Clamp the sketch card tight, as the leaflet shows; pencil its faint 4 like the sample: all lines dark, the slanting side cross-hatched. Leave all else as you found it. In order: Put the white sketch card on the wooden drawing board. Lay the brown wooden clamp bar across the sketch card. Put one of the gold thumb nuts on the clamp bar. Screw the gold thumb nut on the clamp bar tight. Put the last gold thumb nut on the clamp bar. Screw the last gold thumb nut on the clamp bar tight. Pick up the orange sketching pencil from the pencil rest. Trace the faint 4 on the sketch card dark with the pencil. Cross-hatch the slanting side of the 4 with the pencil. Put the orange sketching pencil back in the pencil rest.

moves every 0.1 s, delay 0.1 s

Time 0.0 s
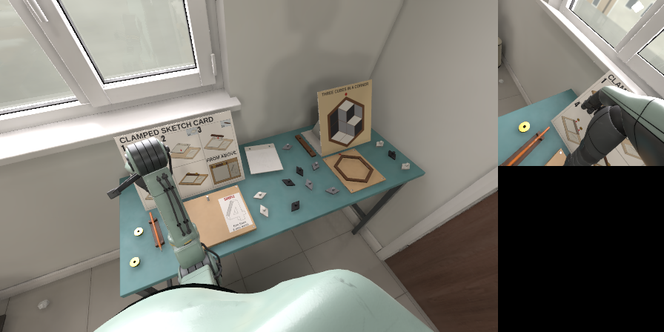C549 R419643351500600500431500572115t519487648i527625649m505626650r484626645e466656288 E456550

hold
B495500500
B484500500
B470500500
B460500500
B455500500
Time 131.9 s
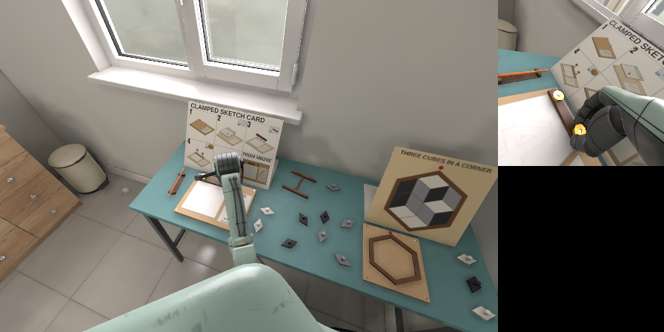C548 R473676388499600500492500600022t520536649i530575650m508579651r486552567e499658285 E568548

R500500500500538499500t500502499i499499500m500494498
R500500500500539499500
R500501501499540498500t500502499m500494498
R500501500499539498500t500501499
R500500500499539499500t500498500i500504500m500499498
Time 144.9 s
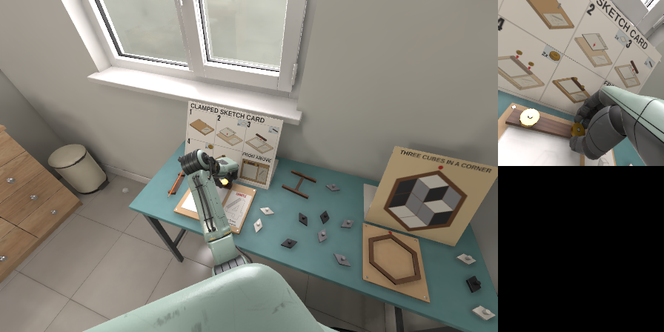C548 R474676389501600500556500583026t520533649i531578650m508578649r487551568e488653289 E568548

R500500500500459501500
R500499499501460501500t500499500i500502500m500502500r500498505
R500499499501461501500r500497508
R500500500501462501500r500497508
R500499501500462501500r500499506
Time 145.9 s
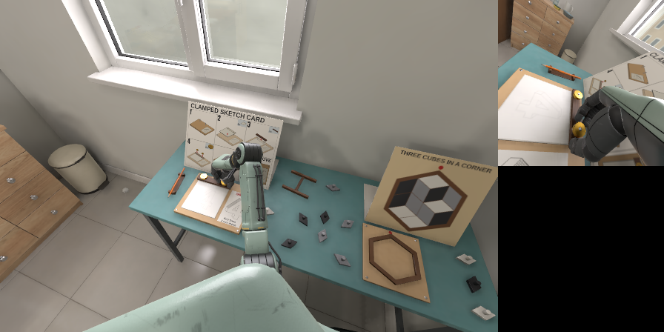C548 R474677388501600499422501563034t520529648i531583650m508582649r487548579e505654293 E568548

R500498501500459501500t500504500i500495500m500496500
R500498501500458502500i500495500m500496500
R500499501500459502500t500503500i500496500m500496500
R500498500500468501500t499503500m500501500
R500498499500484500500t499503500
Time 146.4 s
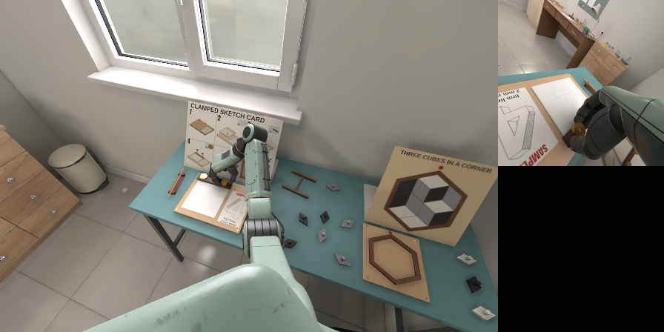C548 R474677389500600500400500492024t520534648i531577650m508578650r487548580e507639311 E568548

Rt500505499i499497499m500497499r500500499
Rt501516495i498492497m500491497r500500497
Rr500500496
R500500501500508500500i499492498r500500496
R500500501500524500500t501514496r500500496
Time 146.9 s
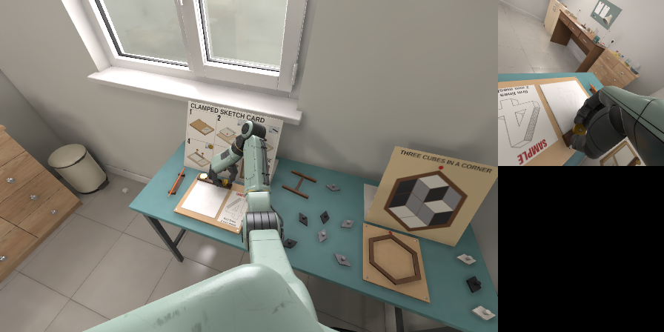C548 R474677388500600500401500485020t520537648i530575649m508577649r487548576e507635314 E568548

R500499500500536500500t501518495i499491498m499491497r500500497
R500500500501540500500t501520494i498490497m499490497r500501497
R500500501501541500500i498489497m499488497r500501497
R500500501501541500500t501518495i498490497m500490497r500501497
R501500501500540500500t501515496i499492498m500491497r500501497
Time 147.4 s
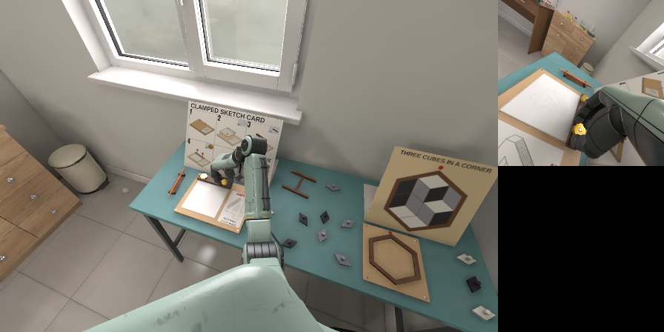C548 R474676389500600500415500552019t520537648i531574650m508576650r487549571e507649299 E568548

R501500501500538500500t500513496i499493498m500493497
R501500500500537499500t500510498i499495499m500495498r500501498
R501500500500537499500t499507498i499496499m500496498r500502499
R501501500501538499500t499505499i499497499m500496499
R501501500501538499500t499504499m499497499
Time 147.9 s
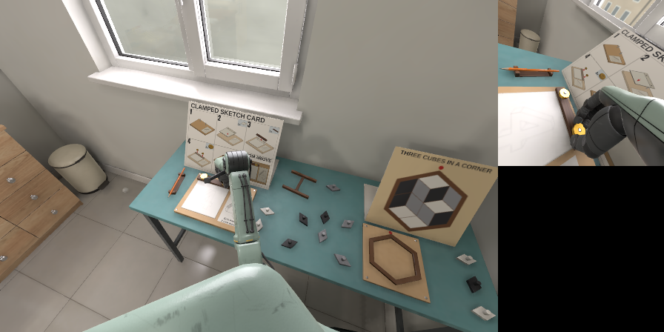C548 R474676389499600500472500596021t520536648i531575650m509577650r487551568e502657286 E568548

R502500500500537499500i500498499
R502501500499538499500r500499501
R502501499499539499500t499506498i499497499
R501500499500540499500t499508498i499496499m500496499
R501500500500540499500t499509498i499495499r500501499
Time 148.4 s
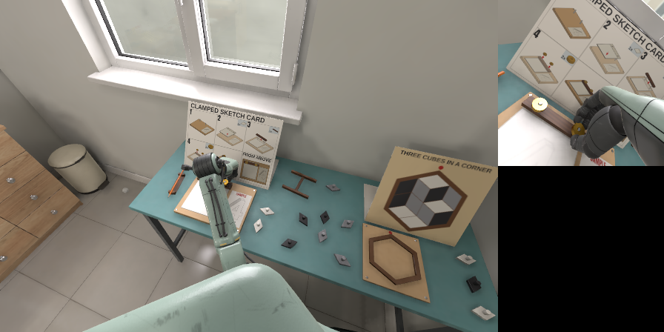C548 R474677388499600500544501590021t520536648i531575650m508576649r487551569e493656286 E568548

R501501500500541499500t500504499i499497499m500498499
R501501500499541499500t501500500i500501500m500501500r500499500
R501500499r500499501
R501500499500488500500t501500500i500502500m500502500
R501500500500465500500t500499500m500502500
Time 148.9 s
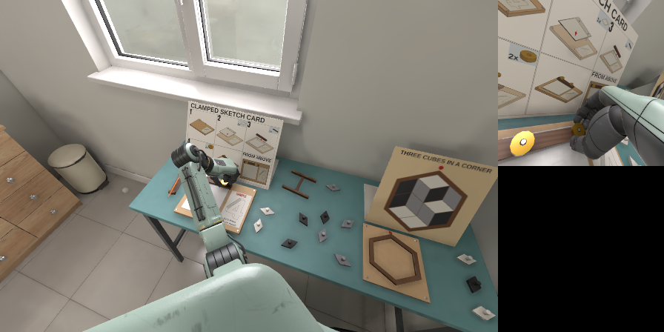C548 R474677388500600500585500552023t520534649i532576650m508576649r487551568e484648295 E568548

R501500499500459500500i500502500m500502500
R500499500500458500500t499496499i500504500m500504500
R499500501501458501500m500504500
R499499500501460501500t500498500
R500499499501461501500i500502500r500499505
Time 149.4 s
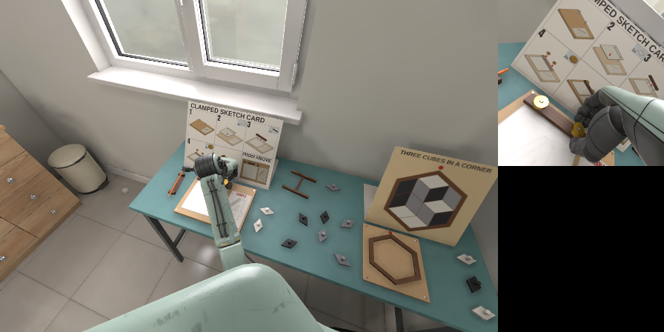C548 R474677388501600499525501597032t520530648i532581650m508581649r487551569e493657285 E568548

R500499500501461501500r500498507
R500499501501461501500i499501500r500498508
R500498501500462501500t499500500m500501500r500499506
R500498501500462501500
R499499501500461502500
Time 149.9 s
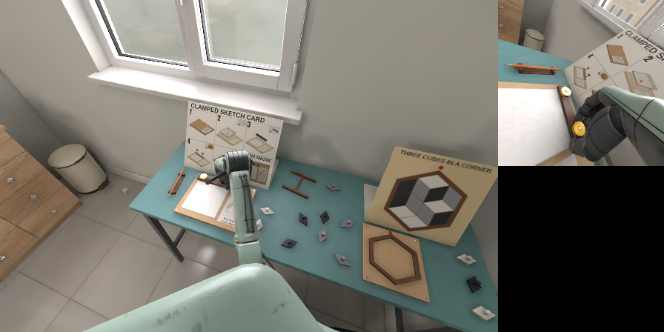C548 R474677388501600499455501589033t520530648i531582650m508583649r487548578e502657286 E568548

R500499501500461502500r500500501
R500498501501461501500
R500498500501459501500t500504500i500496500m500497500
R500499500500458501500i500495500m500496500
R500498501500459501500t500504500i500495500m500496500
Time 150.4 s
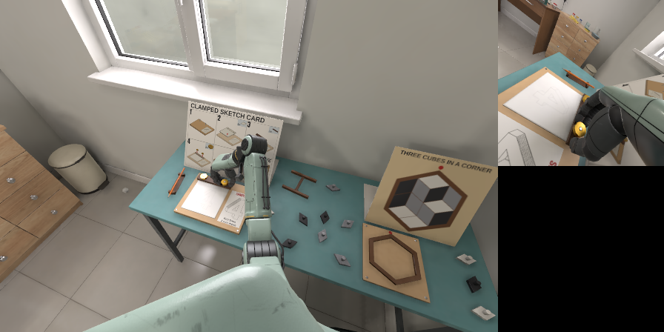C548 R474677388501600500406501533030t519532648i531580650m508581650r487548579e507649300 E568548

R499498501500460501500t500504500i500497500m501500500
R499498501499481501500t500502500i500499500m500499500
R500499500499514501500t501511497i499494498m500495498r500500498
R500500500500535500500t502523492i499489496m499489496r500500496
R500499499501541500500t502521493
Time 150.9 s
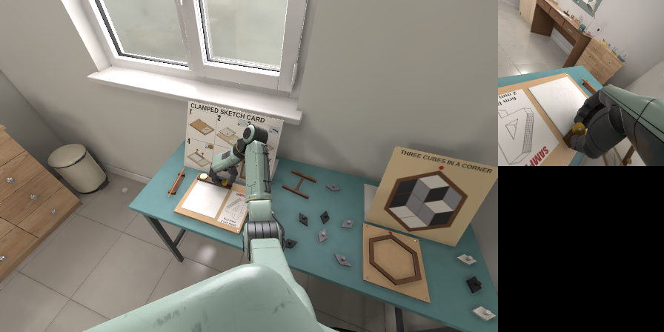C548 R474677388500600499401500510021t519537648i530576650m508578649r487548578e507640310 E568548

R500499500501541500500t503521493i498489497m500490496r500500496
R500499500501540500500t503523492i498488496m500488495r500500497
R500499500501539500500r500500497
R500499500500538500500r500501497
R500499501500538500500t502521493i498489497m499490496r500501497
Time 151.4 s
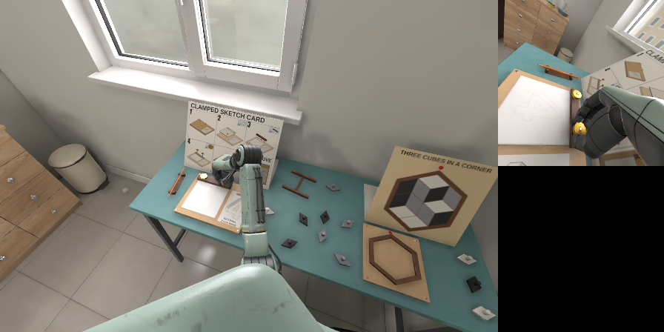C548 R474677388500600500436500577019t520538648i531575649m508578649r487549573e505654292 E568548

R500499501501538499500
R501499500501537499500t502520493i498491497r500501497
R501499500500537499500t502518494m500492497
R501499501500538499500t502516495i498492497r500501498
R501499501500539499500r500502499
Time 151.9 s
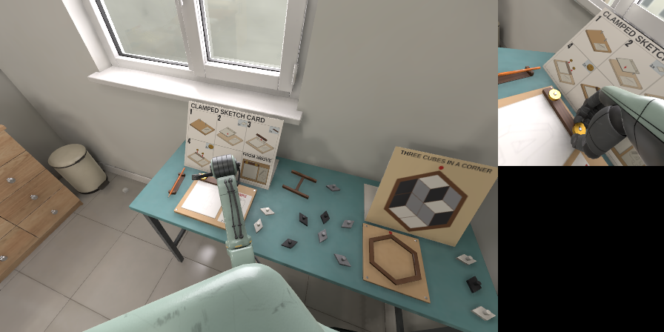C548 R474677388499600500503500600020t520537648i531575649m508577649r487550568e499658284 E568548

R502499500500539499500t501518494
R502499500500540499500i498491497
R502499500499541499500i498490497m500491497
R502499500499541499500t500509498i499496499m500496499
R502499500499540499500t500501500i500501500m500501500
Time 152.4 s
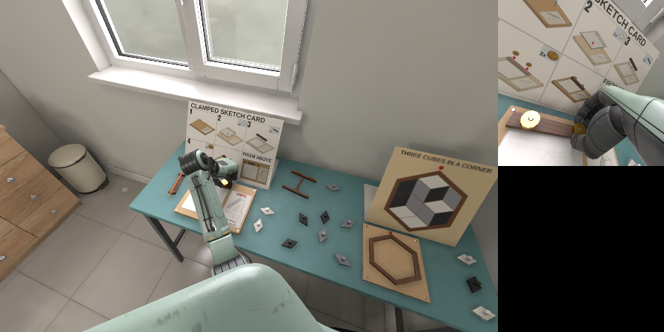C548 R474677389499600500572500570020t521536648i531575649m508576649r487552568e488653289 E568548

R502499499499516499500t501500500
R502500499499483500500t500501500i500502500m500502500
R502500499499463500500t500501499i500502500
R501501498500458500500t499500499i500503500m500503500
R501501499500458500500t499499499i500503500
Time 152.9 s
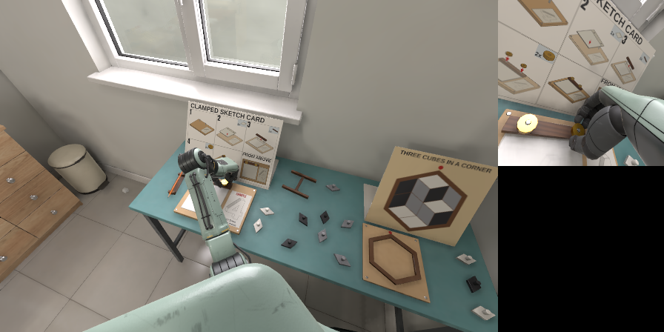C548 R474676389500600500564500577026t522533649i531577649m508578649r487552568e487652291 E568548

R501501499500459500500
R500501499500460501500
R500501499499461501500t499499500i500501500r500498503
R500501499499461500500t499498501i500502501m500501501r500497507
R500501500500461501500m500502501r500497508
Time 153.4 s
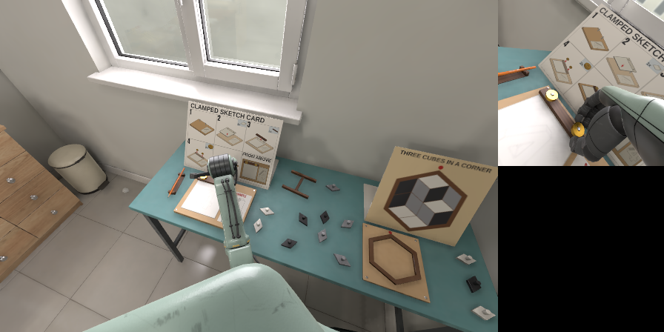C548 R474677389501600500494500600030t520532648i531580649m508581649r487551569e497658284 E568548

R500501500500461501500r500499507
R501500500500461501500i500501500r500500505
R501500500500461501500r500500503
R500500500499461501500
R500500499499460501500t499502500i500498500m500499500r500500501
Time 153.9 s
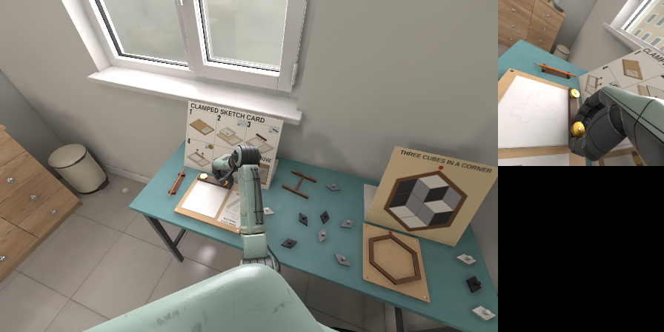C548 R474677389501600500429501570033t520530649i531583650m508582650r487549579e505655291 E568548

R500500499499459501500t499505500i500495500m500495500
R500500500500458501500t500505500i500495500
R500499500500458502500t500505500i500495500m500495500
R500499499499460501500t501506498i500497499m500498499
R500499499499474501500t501515495i499493497m500494497r500500497
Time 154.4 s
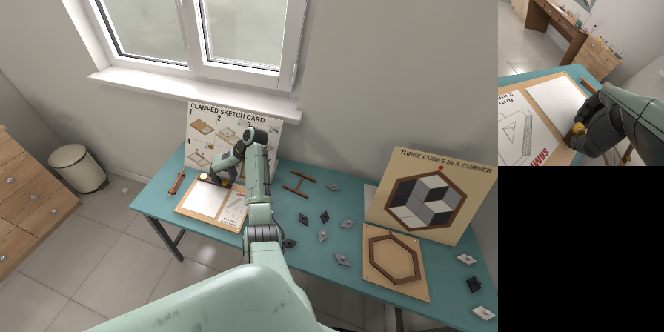C548 R474677389500600501400500500023t520535649i531577650m508578650r487549579e507642308 E568548

R500499500499490501500t501519494i499492497m500492496
Rr500500496
Rt500517495r500500497
Rt500516495r500500497
Rr500500497
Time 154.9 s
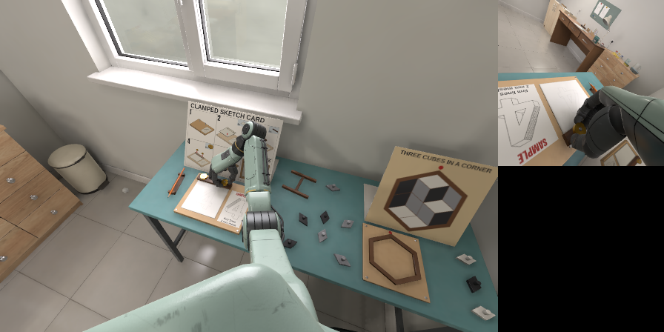C548 R474677389500600500401500484020t521537648i531576649m508577649r487549575e507635314 E568548

Rt500515495i499494498r500501497
R499498500r500501497
Rr500501497
Rt499516495r500501497
Rt500520494i499492498m499491497
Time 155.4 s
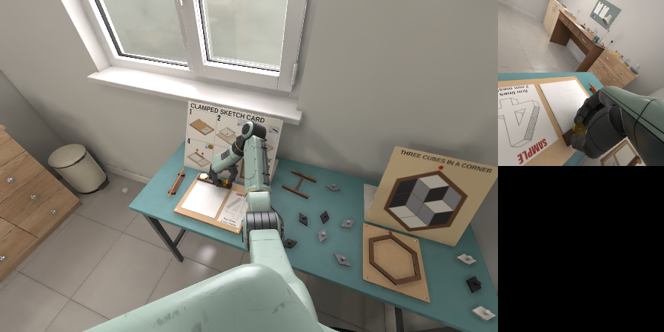C548 R474677389500600500401500484020t521537648i531576649m508577649r487550570e507635314 E568548

Rt500522492i498491497m499490496r500501498
R499497500501506500500t500524492i498490497m499489496
R499498500500521500500i498489497m500488496
R500498500500533500500i499490497
R500498500501539500500t501523493m499489496
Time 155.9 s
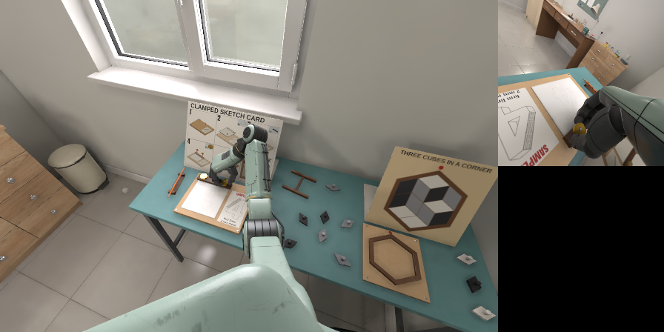C548 R474677388500600499400500505019t519538648i531575649m508577649r487551567e507639311 E568548

R500498500501541500500t501520494i499492498m499489496
R500498500500541500500t501517495i498493498m499490496
R500499501500540500500t500513496i499495499m500493497
R500499501501538500500t500511497i499496499m500494498
R500498500501537499500t500510497i499497499
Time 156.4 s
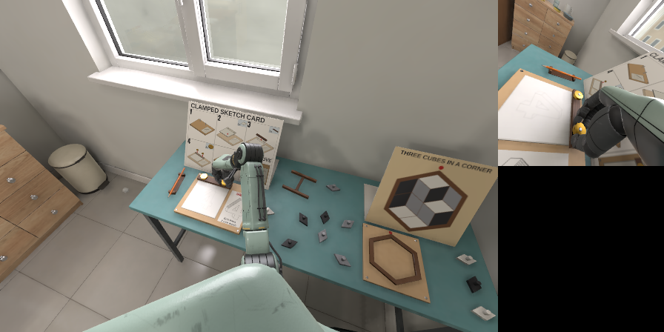C548 R474677388499600499432500573020t520537648i531575650m508577650r487551567e506654293 E568548

R501499500500538499500t500509497m500495498
R501499501500538500500t500508498i499497499
R501499500500537499500t499508498
R501499500500537499500t499512497i499495499m499494498
R501499500500538499500t499514496m499493497
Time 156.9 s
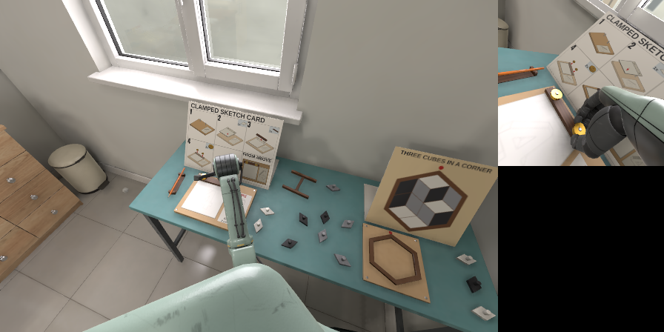C548 R474677388499600500497500600021t520536648i531576650m509578650r487551567e499658284 E568548

R502499500500539499500t500515496i499494499m499492497
R502499500500540499500t499514496
R502499500500541499500t499513497i499495499m500493498
R502499499499541499500t500508498i500497499m500496499
R502499499499541499500t500502500i500500499m500499500
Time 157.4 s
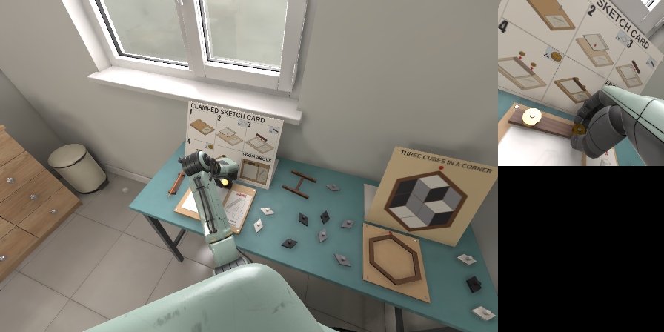C548 R474677389499600501567500574021t520536649i531575650m508577650r487551567e489654288 E568548

R502499499499528499500t500500499i500501500m500501500
R502499499499496499500i500502500
R501500499499469500500t500501499m500502499
R501501499499459500500t500501500i500502500m500502500
R501501499500458500500t499498500i500504500m500505500
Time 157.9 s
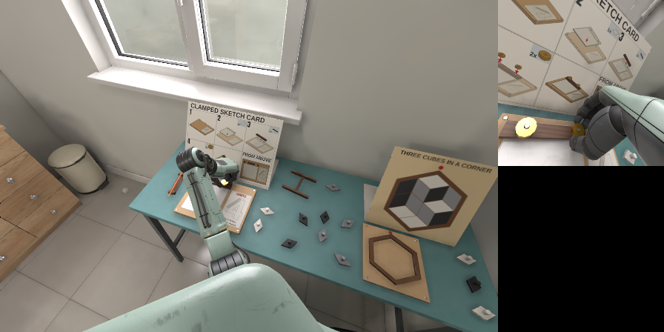C548 R474677389500600500569500573025t520533648i531577650m508578649r487551567e486651292 E568548

R500501499500458500500t499497500i500505500r500498505
R500500499500459501500r500499506
R500500499500460501500r500499508
R500500500501461501500r500499507
R500501500500462501500
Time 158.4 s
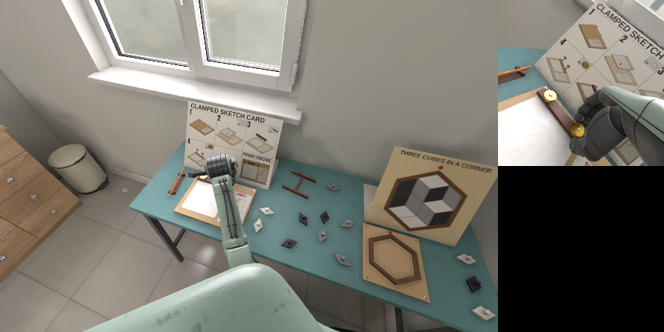C548 R474677388501600500499500600033t520530649i531582650m508582649r487550575e497658284 E568548

R500500500500462501500r500499503
R500499500500461501500
R500500500500461501500r500500501
R500500500500461501500
R500500500500461502500
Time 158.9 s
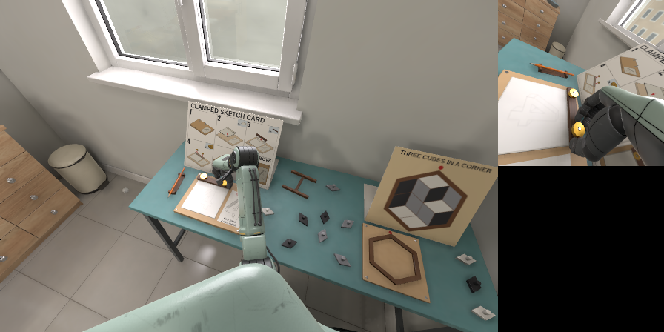C548 R474677389501600500433501574033t519530649i531582650m508583649r487548579e504655290 E568548

R500499500499460502500t500503500i500497500m500497500
R500499500499458501500t500505500i500496500m500496500
R500499500500458501500i500496500m500496500
R500499500500459501500t500504500i500496500m500496500
R500499500500475501500t501507498i499497499m500497499r500500499
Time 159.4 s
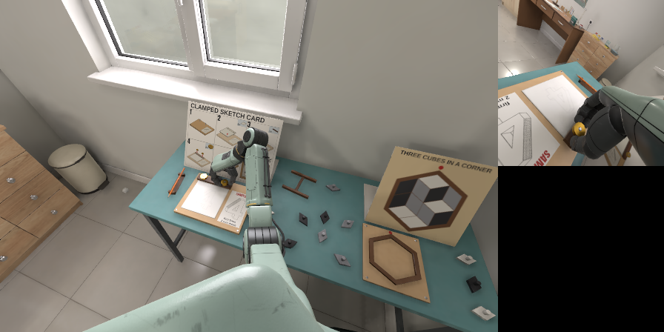C548 R474677389501600500400501506025t520534649i531578650m508579650r487549579e507643307 E568548

R499499500500508501500t502518495i498492498m500492497r500500497
R500500499500532500500t503528490i498487496m499488495r500500496
R500499499500540500500
R499499499500541500500i498486495m499487495r500500497
R499499500500541500500t503525492i498486496m500488496r500500497
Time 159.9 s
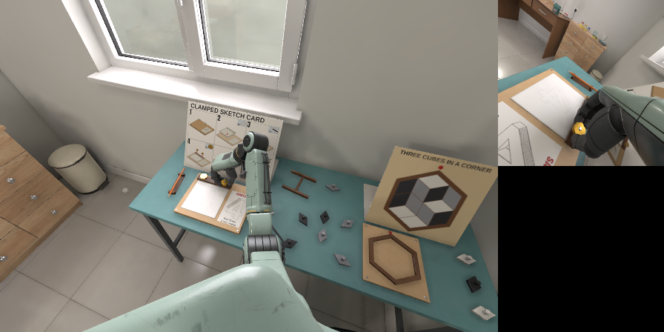C548 R474677389500600500407500538020t520538648i531577650m508577649r487549575e507646303 E568548

R500499500501540500500t502522492i498488496m500489496r500500497
R500499500501539500500t502521493i498489497m500491497r500501497
R500500500500538500500t502518494i499491497m500492497r500501497
R500500500500537499500t501516496i499492498m500493498r500501497
R500499500501537499500t501514496m500494498r500501497
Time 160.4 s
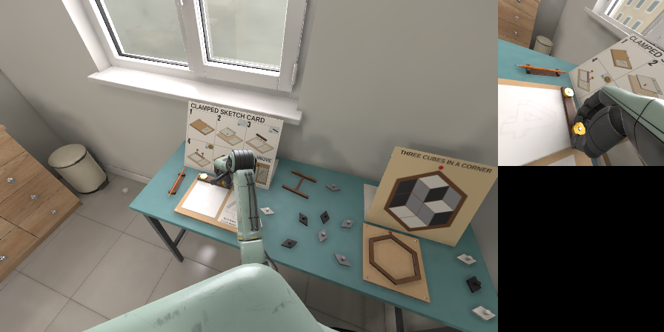C548 R474677389499600499459500591020t520537648i531577649m508576649r487550570e503657288 E568548

R500500500501537499500i498493498
R500500500500537500500t501513496m499495498r500501498
R501500500500538500500t501512496i499494498r500501499
R501500500500539499500t501512497
R501500500499540499500t501514496i499493498m500495498
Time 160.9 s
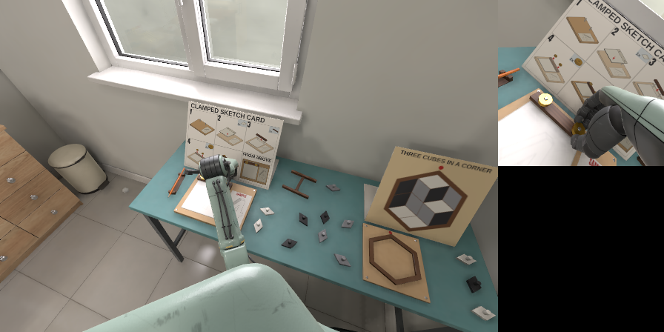C548 R474677388499600500529500596021t520536648i531577650m508576649r487551567e495658284 E568548

R501500500499541499500t501519495i498491498m500493498
R501500500500541499500t500509498i499496499m500496499
R502500500500541499500t500500499i500501500m500501500
R502500500t500499500
R501500500499488499500m500502500
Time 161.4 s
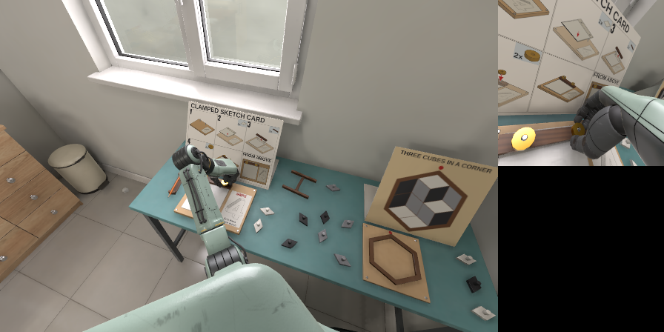C548 R474677388500600501587500550024t520534648i531577650m508576649r487551567e484649294 E568548

R501500500499465500500t500501500i500502500
R501500499500459500500t500501500m500502500
R501500499500458501500t500498499i500504500m500504500
R500500500500458501500t500497499i500502500
R500500500501459501500t500498500
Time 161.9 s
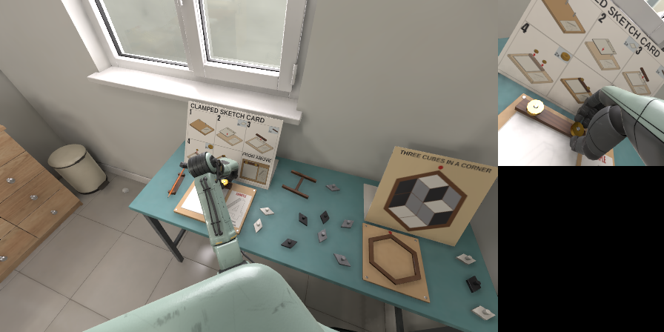C548 R474677388500600499540501592029t520533648i531580650m508580649r487551567e491656287 E568548

R500500500501461501500t500498500i500501500r500498505
R500500500501462501500m500501500r500499506
R500499500500461501500t500499500r500499508
R500499500500461501500t500499501r500499507
R499499500500461502500i500499500
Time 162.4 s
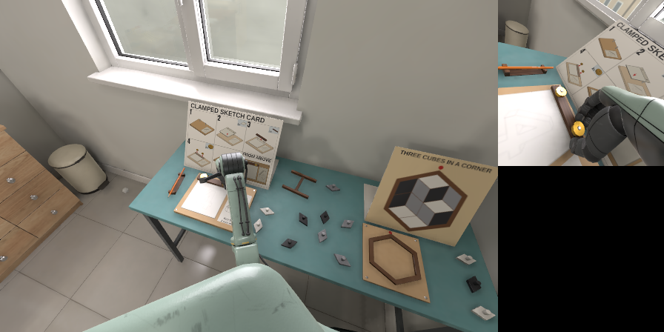C548 R474677389501600499468501595034t520530648i531584650m508582649r487550575e500658285 E568548

R500499500500462502500r500499503
R500499500500461501500
R500500500500460501500t500501500r500500501
R500500500500460501500t500505500i500496500m500497501r500500501
R500500500500459501500t500506500i500495500m500496501
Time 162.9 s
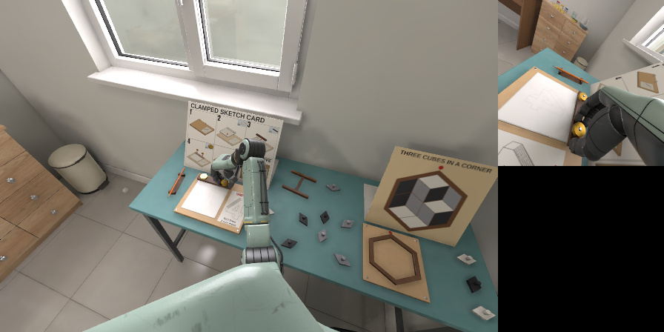C548 R474677388501600500412501548033t520530649i531582650m508582649r487548579e506651297 E568548

R500499501500459501500t500505500i500495500m500496500
R500499501500460501500i500499500m500499500
R500500500500471501500t501514496i499494498m500494497r500500498
R500500500499487501500t501522493i498489497m500489496r500500496
Rt501522492
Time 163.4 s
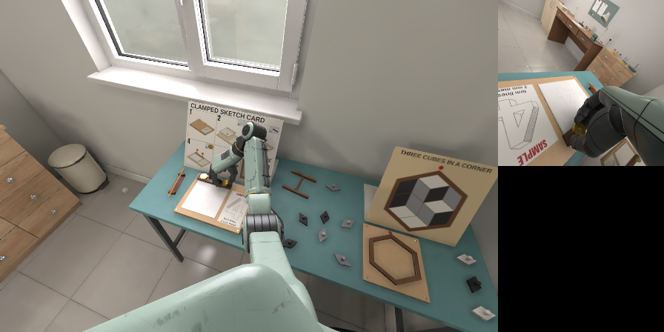C548 R474677388500600500401500485021t521537648i531577649m508578649r487548579e507636313 E568548

R500499499500500500500t501521493i499490497m500489496r500500496
Rr500500497
Rt501518494i499491497m500490496r500500497
R500499499500511500500t500517495i499493498m500491497r500501497
R500499499500527500500t500516495m499492497r500501497
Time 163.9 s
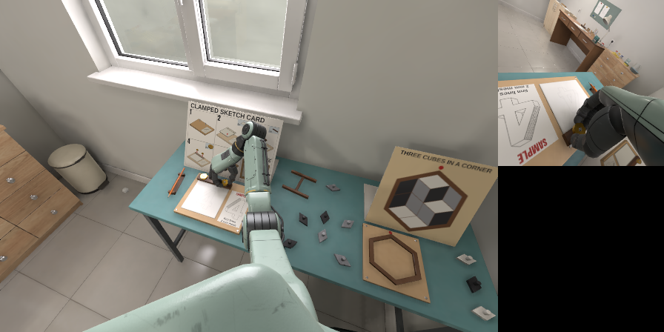C548 R474677389500600500401500486019t520538648i531576649m508577649r487549573e507635314 E568548

R500499499500537500500t501515496i499494499r500501497
R500500500500541500500t501513496i498495498m500493497r500501497
R500500500501541500500t501512497i498495499m500493498
R500500500501540500500t501511497m500494498r500501498
R500500500500539500500r500502499
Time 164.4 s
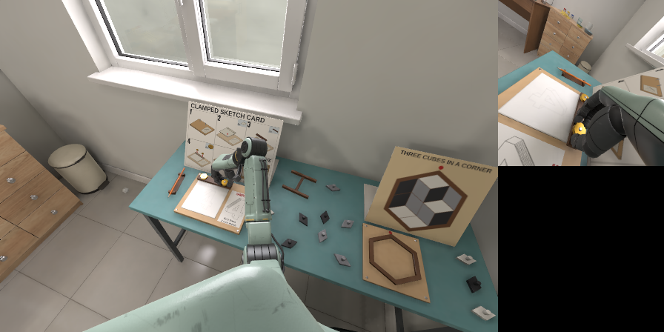C548 R474677388500600500416500555020t520538648i531577650m508577650r487550568e507650298 E568548

R500500500500538499500
R501500500500537499500t500509497i499495498m500495498
R501500500500537500500
R501500500500538499500t499508498
R501500500500538499500t499512497i499494499m500494498
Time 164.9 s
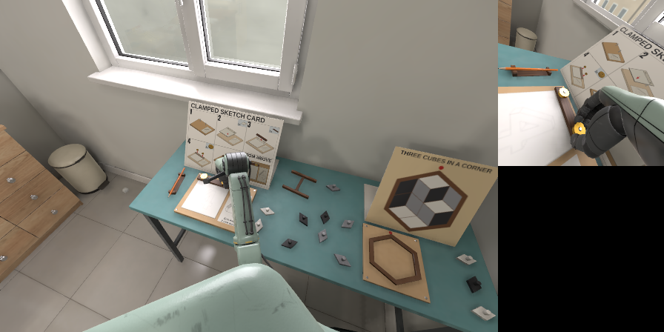C548 R474677388499600499475500597020t521537648i531577649m508577649r487552568e502658285 E568548

R501500500500537499500t500518495i499491498m500491497
R502500500500538499500
R502500500500539499500t499516495m500492497
R502500500500540499500t498513496i499493498m500494498
R502500500499541499500t498511497i499495499m500495499
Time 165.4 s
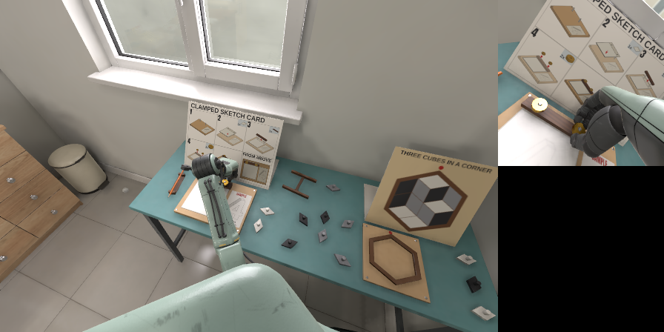C548 R474677388499600500547500589019t521537648i531576650m508576649r487552568e493657285 E568548

R502500500499541499500t499505499i499498500m500498500
R502500500499540499500t500501500i500501500m500500499
R502500499499516499500t500501500m500501500
R502500499499482499500t500501500i500502500m500502500
R502500499499463500500t500501499
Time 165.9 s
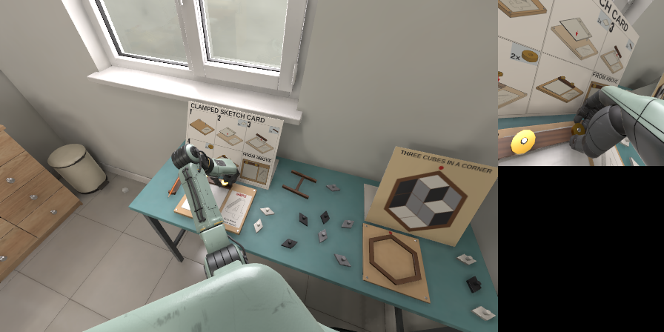C548 R474677388500600501584500555023t521534649i532577650m508576649r487552568e484648295 E568548

R502501499499458500500t500500499i500502500m500503500
R501501499500458500500t499497499i500505500m500505500r500499502
R500501500500459501500t498496499m500504500r500498506
R500500500500460501500t498496500r500499506
R500500500500461501500t499498500m500501500r500499507
